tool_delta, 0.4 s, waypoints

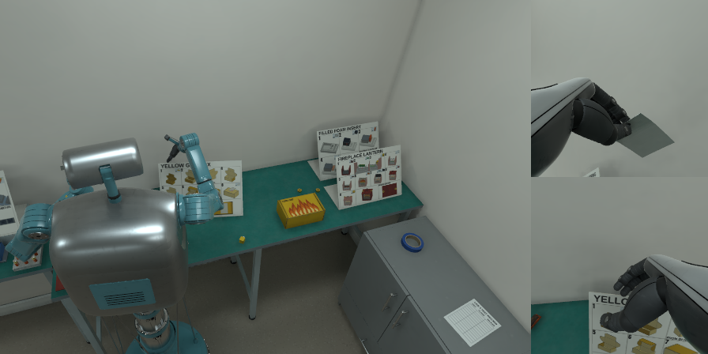R -384 1127 1339, -59 80 -8, 10 18 98, 43, tips 15 18 125, 21 76 125, 4 76 126. L -793 1085 1211, -50 57 65, 36 82 -45, 0, tips 15 -39 124, 21 -49 124, 4 -52 123. Base. Camera 1472, 4 68 74, 100 -6 0

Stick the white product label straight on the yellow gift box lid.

R498501499500500500500t500500500i500500500m500499500 L502500499500500500500t502492497i499508496m500504498 B506428476
